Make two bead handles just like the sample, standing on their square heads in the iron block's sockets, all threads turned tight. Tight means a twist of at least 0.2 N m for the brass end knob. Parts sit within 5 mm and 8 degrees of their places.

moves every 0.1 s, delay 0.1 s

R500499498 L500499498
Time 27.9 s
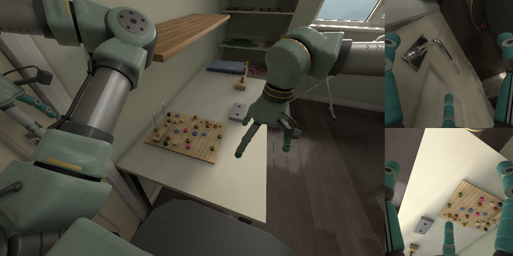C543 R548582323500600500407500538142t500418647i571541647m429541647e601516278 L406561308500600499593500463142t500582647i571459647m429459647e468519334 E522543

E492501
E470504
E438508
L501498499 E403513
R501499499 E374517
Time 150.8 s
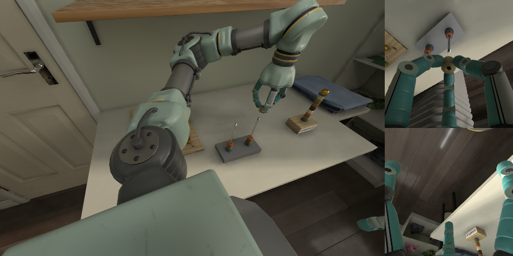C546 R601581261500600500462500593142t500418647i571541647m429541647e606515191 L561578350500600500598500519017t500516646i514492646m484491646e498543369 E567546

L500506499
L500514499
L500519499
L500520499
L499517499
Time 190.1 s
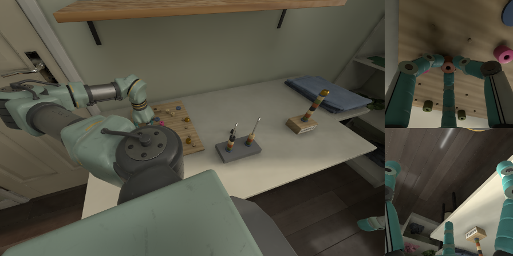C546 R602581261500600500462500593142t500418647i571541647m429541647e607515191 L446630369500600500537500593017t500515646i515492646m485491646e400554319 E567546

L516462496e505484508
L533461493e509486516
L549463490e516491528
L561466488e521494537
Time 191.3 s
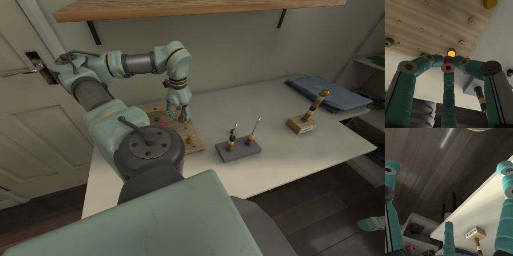C546 R602581261500600500462500593142t500418647i571541647m429541647e607515191 L490601362500600500537500593017t500515646i515492646m485491646e422547347 E567546

L568463487
L568462487
L568463487500500500500
L570467486i487506493m512508493
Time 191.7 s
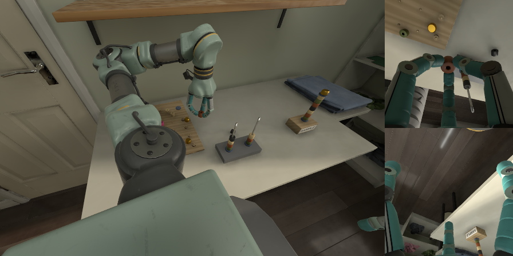C546 R602581261500600500462500593142t500418647i571541647m429541647e607515191 L511590359500600500537500593017t500515646i515492646m485491646e443549362 E567546

Re500500502 L572473485e591504523
L574480485e587495515
L575485485e582486508
L575488486e577480502
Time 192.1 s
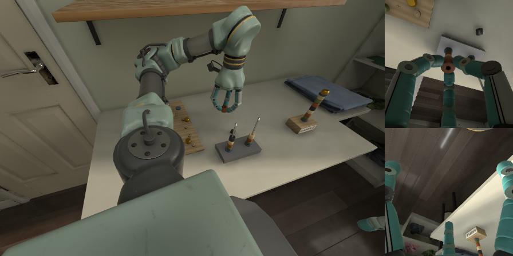C546 R602581261500600500462500593142t500418647i571541647m429541647e606515191 L535582355500600500537500593017t500515646i515492646m484492646e475550371 E567546

L572490486e572478497
L562492488e559483495
L548493491e547489494
L530495494
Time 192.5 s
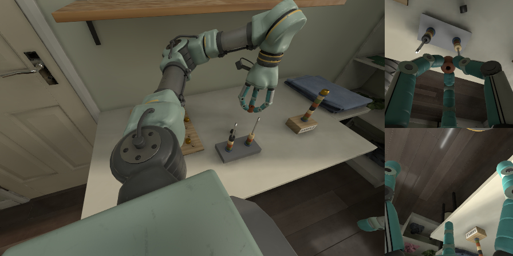C546 R601581261500600500462500593142t500418647i571541647m429541647e606515191 L554579352499600500537500593017t500515646i515492646m484492646e491545370 E567546

hold
hold
hold
hold
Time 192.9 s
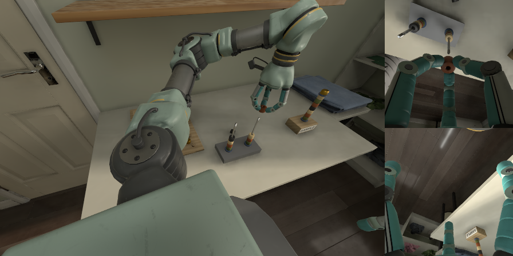C546 R601581261500600500462500593142t500418647i571541647m429541647e606515191 L561579351500600500537500593017t500515646i515492646m484492646e498543369 E567546

hold
L500507499
L500514499
L499520499
L499520499
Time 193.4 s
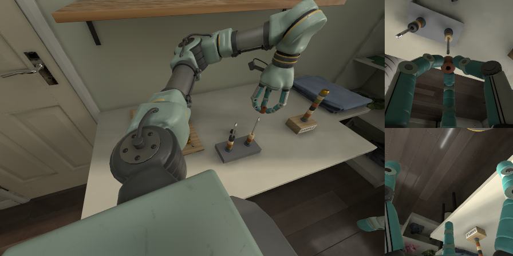C546 R601581261500600500462500593142t500418647i571541647m429541647e606515191 L562580351500600500537500593017t500515646i515492646m484492646e498544369 E567546

L499517499
L499514499
hold
hold
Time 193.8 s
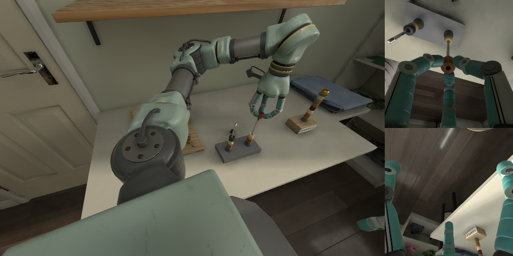C546 R601581261500600500462500593142t500418647i571541647m429541647e606515191 L562587351500600500537500593017t500515646i515492646m484492646e497548370 E567546

L499501498
hold
hold
hold
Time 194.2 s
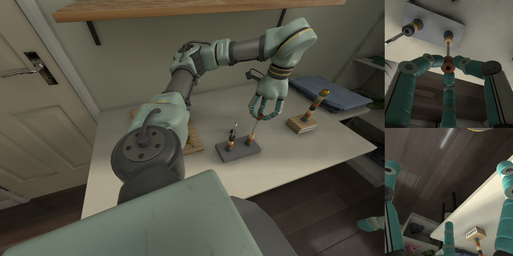C546 R601581261500600500462500593142t500418647i571541647m429541647e606515191 L561588351500600500537500593017t500515646i515492646m484492646e497549370 E567546

L500507499
L500517499
L500532499
L499541499m513507493
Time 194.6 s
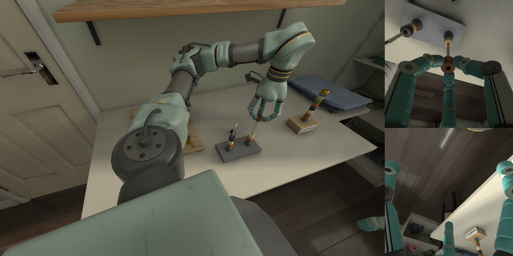C546 R601581261500600500462500593142t500418647i571541647m429541647e606515191 L562591351500600500537500593017t500515646i515492646m484492646e497550370 E567546

L499540499
L499533499t500493497i490505495m510505495
L499520498t500498499i497502499m503502499
Lt500501500i501500500m499500500
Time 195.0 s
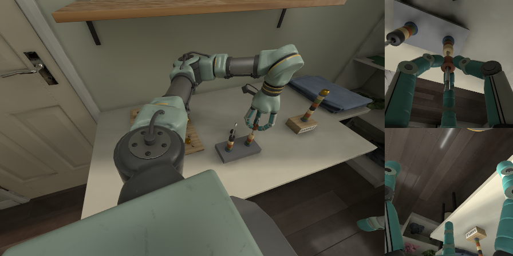C546 R601581261500600500462500593142t500418647i571541647m429541647e606515191 L562602351500600500537500593017t500515646i515492646m484491646e496556370 E567546

Lt500502500i502499500m498499500
L500500499t500503500i502498500m497499500
Lt500504500i503498500m497498500
Lm498499500
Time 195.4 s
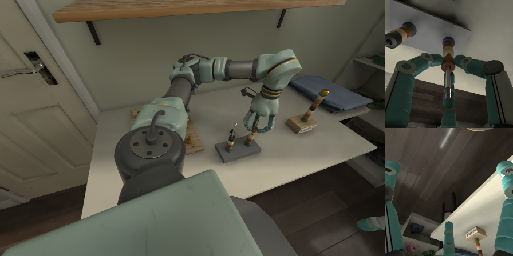C546 R601581261500600500462500593142t500418647i571541647m429541647e606515191 L561604351500600500537500593023t500518646i517490647m482490647e495558370 E567546

Lt500503500
L499496499
L499487498
L499474498t500501500
L499456499
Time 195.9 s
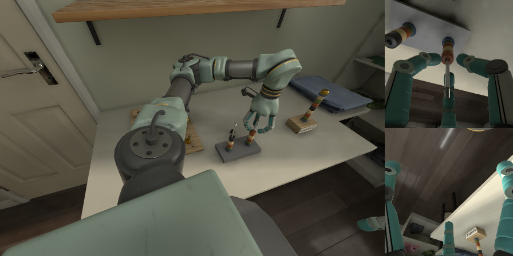C546 R601581261500600500462500593142t500418647i571541647m429541647e606515191 L561604351500600500537500593028t500522646i519489647m480489647e495557370 E567546

L498443499
L494442500m500499500
L487450502
L473467507500501500500
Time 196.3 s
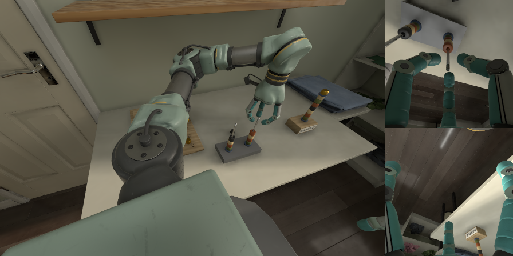C546 R601581261500600500462500593142t500418647i571541647m429541647e606515191 L561590351500600500537500593029t500523646i519489647m480489647e496550370 E567546

L457482513
L443495518500502500500
L434503521500502500500
L431511522500503500500
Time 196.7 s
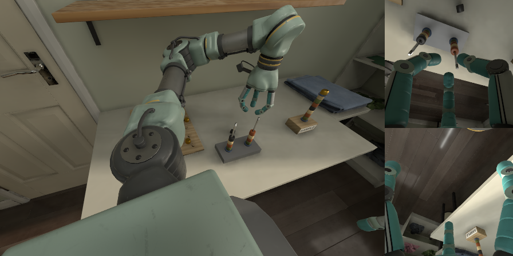C546 R601581261499600500462500593142t500418647i571541647m429541647e606515191 L549582355500600500538500592029t500523646i519489647m480488647e481547371 E567546

L431519521
L434527520500503501500
L436533520500503501500
L437536519500503501500
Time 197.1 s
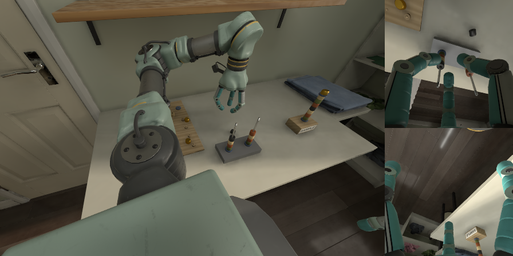C546 R601581261500600500462500593142t500418647i571541647m429541647e607515191 L529588362500600500541500591029t500523646i519489647m480488647e459550368 E567546

L436535520500503500500
L434530520500503500500
L431525521500503500500
L430521522500503500500e441502465
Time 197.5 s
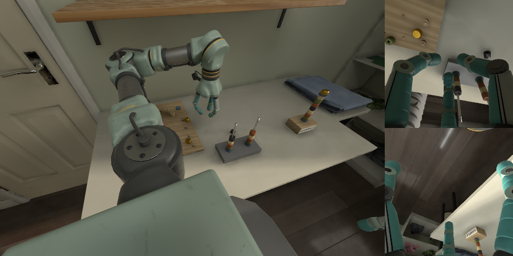C546 R602581261499600500462500593142t500418647i571541647m429541647e607515191 L512598368500600500543500590029t500523646i519489647m480488647e443552362 E567546

L429519522501503500500e445502462
L429518522501503500500e449502461
L429517522501504500500e454501461
L429517522
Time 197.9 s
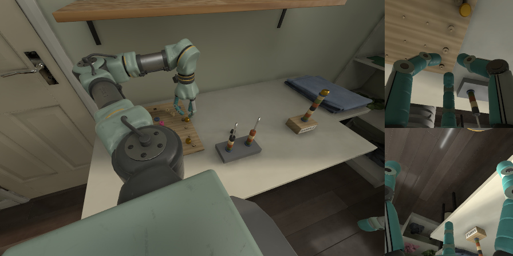C546 R602581261499600500462500593142t500418647i571541647m429541647e607515191 L491605375500600500546500589029t500523646i519489647m480488647e425552351 E567546

L429517523500503500500
L428518523500503500500
L428518523500503500500e475500471
L428518522501503500500
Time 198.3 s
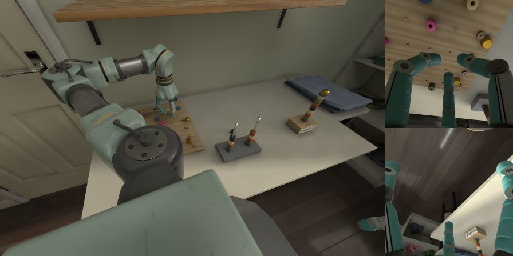C546 R602581261500600500462500593142t500418647i571541647m429541647e607515191 L468611383500600500550500587029t500523646i519489647m480488647e412551337 E567546

L429518522501503500500
L430518522
L433518521501502501500e492504489
L443518518
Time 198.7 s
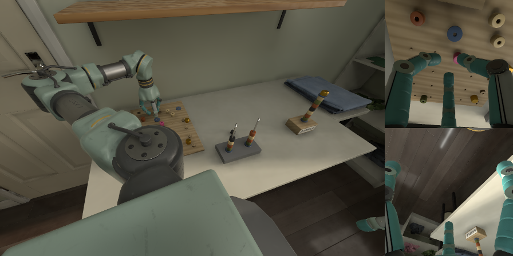C546 R602582261500600500462500593142t500418647i571541647m429541647e607515191 L447618390501600500552500585029t500523646i519489647m480488647e407552331 E567546

L457517513
L473511507
L486506503
hold
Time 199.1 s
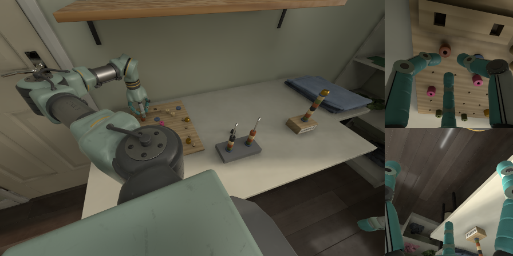C546 R602581261500600500462500593142t500418647i571541647m429541647e607515191 L434622394500600500553500585029t500523646i519489647m480488647e406553330 E567546

L498499499500500500500
L499499499
hold
hold
L500506499
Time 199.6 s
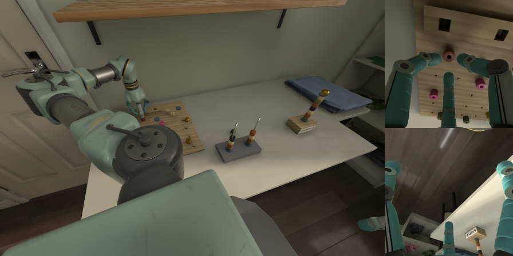C546 R602581261500600500462500593142t500418647i571541647m429541647e607515191 L433623394500600500553500585029t500523646i519489647m480488647e406554330 E567546

L500514500
L500521500
L500521500
L500516499
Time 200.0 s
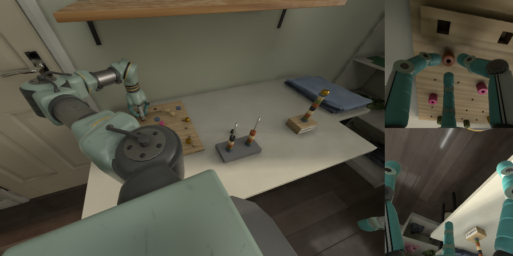C546 R602581261500600500462500593142t500418647i571541647m429541647e607515191 L433628395500600500553500585029t500523646i519489647m480488647e407556330 E567546

hold
hold
Lt500496500i496502500m504502500
Lt500491500i495503500m504503500
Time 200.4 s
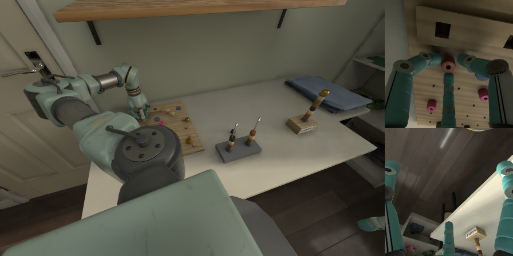C546 R602581261500600500462500593142t500418647i571541647m429541647e607515191 L433630395500600500553500585029t500523646i519489647m480488647e407557330 E567546

Lt500496500m504503500
Lt500495500i495503500m504503500
Lt500498499i497502498m503502498
Lt500494497i492505495m508504496
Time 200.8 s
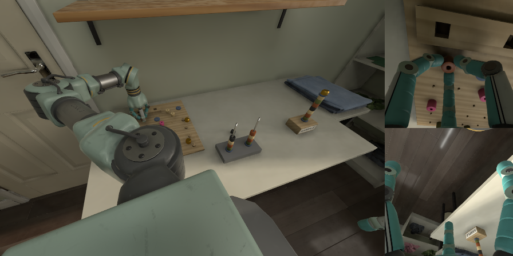C546 R602581261500600500462500593142t500418647i571541647m429541647e607515191 L433630395500600500553500585019t500517647i515491648m484491647e407557330 E567546

Lt500490495i487507492m513507493
Lt500489495i486508493m514507493
L499497499i487507493
L500489499m513507493
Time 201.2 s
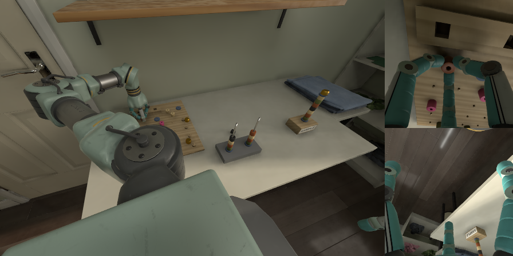C546 R602581261500600500462500593142t500418647i571541647m429541647e607515191 L433630395500600500553500585017t500515646i515492646m485491646e407557330 E567546

L501480498t500491496i486507493e499492499
L506470495m513508493e498487498
L515464491e498487498
L530464483
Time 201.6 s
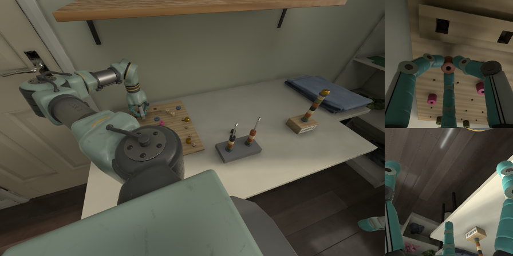C546 R602581261500600500462500593142t500418647i571541647m429541647e607515191 L434625394500600500553500585017t500515646i514492646m485491646e407555330 E567546

L545468476
L557472471
L563475468e508496512
L566476466
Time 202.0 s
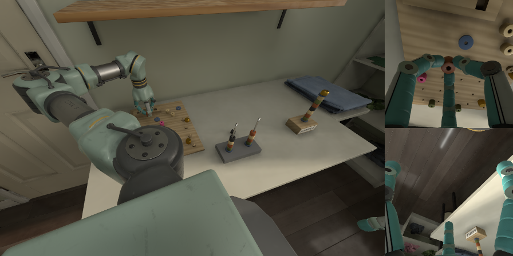C546 R602581261500600500462500593142t500418647i571541647m429541647e607515191 L447616388500600500553500585017t500515646i514492646m484492646e406551330 E567546

L566476466
L567476466
L566476465e523500529
L567477465e530503535
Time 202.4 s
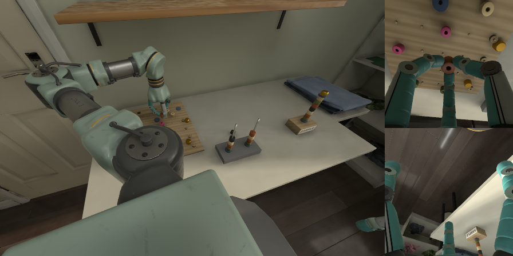C546 R602582261500600500462500593142t500418647i571541647m429541647e607516191 L467610378500600501553500585017t500515646i514492646m484492646e410551335 E567546

L567477465i487507493m514506493
L567476466
L566475466
L564471466
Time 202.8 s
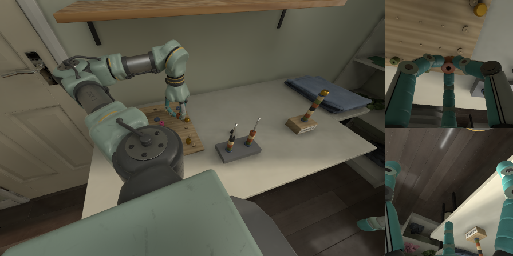C546 R602581261500600500462500593142t500418647i571541647m429541647e607515191 L487603368500600500553500585017t500515646i514492646m485491646e419551345 E567546

L563467467
L561463468
L560461469
L560460469
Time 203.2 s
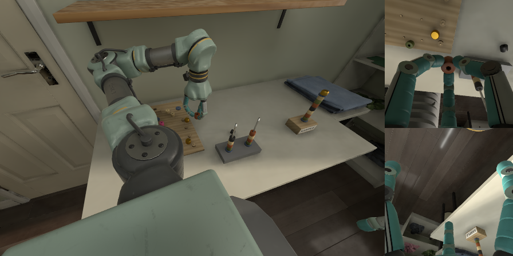C546 R602582261500600500462500593142t500418647i571541647m429541647e607515191 L507593359500600500553500585017t500515646i514492646m485491646e436550358 E567546

L561462468
L563468467
L562475467
L554482471
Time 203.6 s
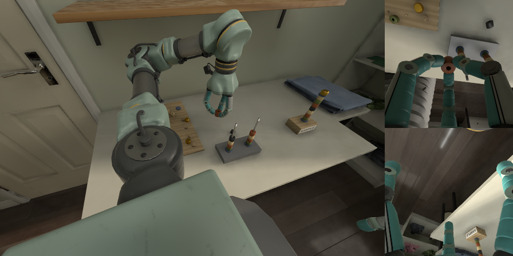C546 R602582261500600500462500593142t500418647i571541647m429541647e607515191 L528582349500600500553500585017t500515646i514492646m485491646e466550370 E567546

L543488477
L527492485
hold
hold
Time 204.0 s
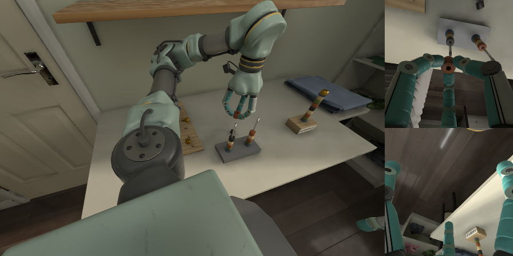C546 R601582261499600500462500593142t500418647i571541647m429541647e606515191 L538579343500600500553500585017t500515646i514492646m485491646e479549371 E567546

hold
hold
hold
L500507499
L500514499
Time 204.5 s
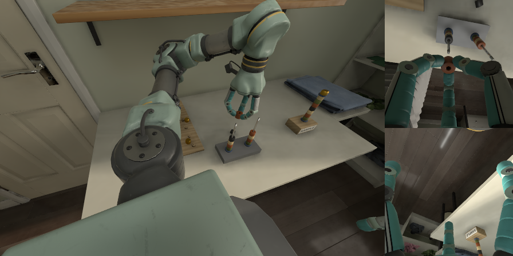C546 R601581261500600500462500593142t500418647i571541647m429541647e607515191 L539579343500600500553500585017t500515646i514492646m485491646e481548371 E567546

L500520500
L500520500
L499517499
L499514499
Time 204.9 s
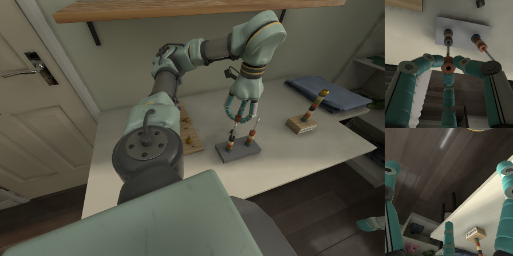C546 R601582261500600500462500593142t500418647i571541647m429541647e607515191 L539585343500600500553500585017t500515646i514492646m485491646e480552371 E567546

hold
hold
hold
hold
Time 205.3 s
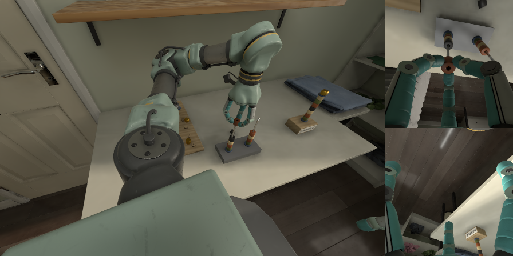C546 R601582261500600500462500593142t500418647i571541647m429541647e607515191 L539588343500600500553500585017t500515646i514492646m485491646e479553371 E567546

hold
L500508498
L500518498
L499532498
L499541499
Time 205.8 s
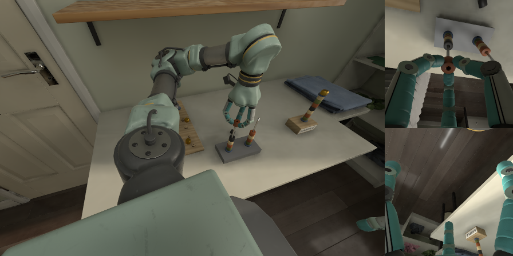C546 R601581261500600500462500593142t500418647i571541647m429541647e607515191 L539590343500600500553500585017t500515646i514492646m485491646e479554371 E567546

L499540499
L499533499t500493497i490504496m510506495
L499520499t500498499i496502499m504502499
Lt500501500i501500500m499500500
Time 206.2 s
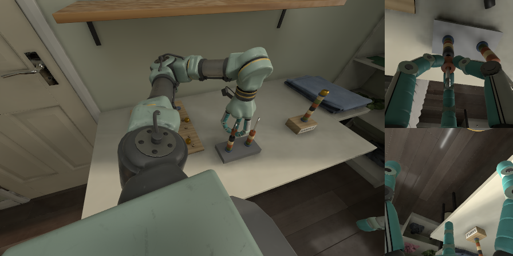C546 R601582261500600500462500593142t500418647i571541647m429541647e607515191 L539602343500600500553500585017t500515646i515492646m485491646e476558371 E567546

Lt500502500i502499500m498499500
L500500498t500503499i503499499m497498499
Lt500504500i503498500m497498500
Lt500504500i502498500
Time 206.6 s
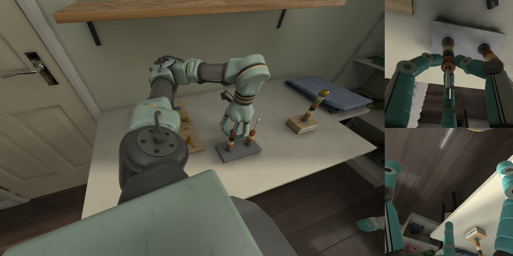C546 R601582261500600500462500593142t500418647i571541647m429541647e607515191 L539605343500600500553500585022t500518646i517491647m482490646e476559371 E567546

hold
L499497499t500503500i502498500m498499500
L499487499t500503501i502499500
L499474499i502499500
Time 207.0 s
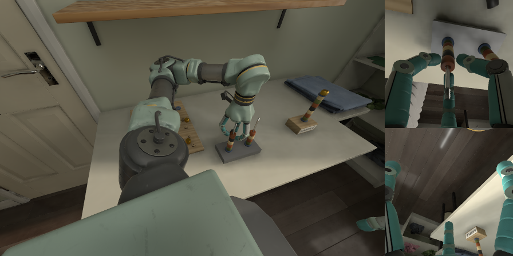C546 R601582261500600500462500593142t500418647i571541647m429541647e607515191 L539605343500600500553500585029t500522646i519489647m480488647e476559371 E567546

L500458499
L500446499
L502442499
L506446500
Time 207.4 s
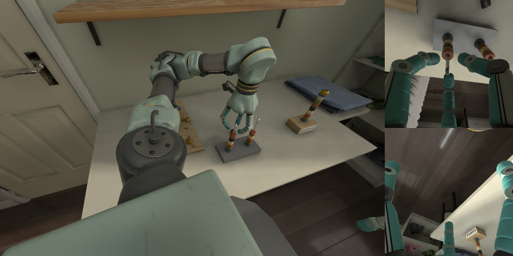C546 R601582261500600500462500593142t500418647i571541647m429541647e607515191 L539593343500600500553500585032t500524647i521488647m479488647e478556371 E567546

L517460504e525477499
L531474508e530480499
L545486513
L553494516
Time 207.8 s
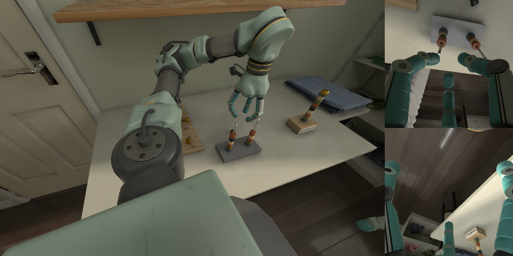C546 R601581261500600500462500593142t500418647i571541647m429541647e607515191 L547581346500600499553500585032t500524647i521488647m479488647e487548371 E567546

L550502515
L540511512501500500500
L526525507
L513538503
